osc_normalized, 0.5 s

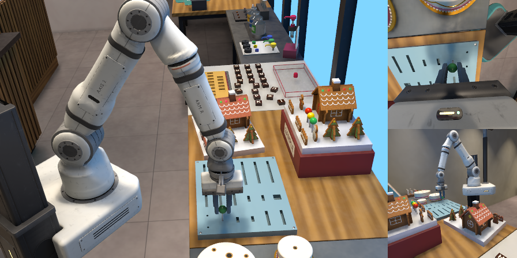R 259 -329 49, 0 0 -100, -65 76 0, 23. Base. Camera -428 -853 874, 63 56 -54, 64 -77 -6

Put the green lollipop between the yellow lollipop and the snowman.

[0.003, -0.005, 0.181, -0.003, -0.002, -0.001, 0.69, 0.000, 0.000, 0.000]
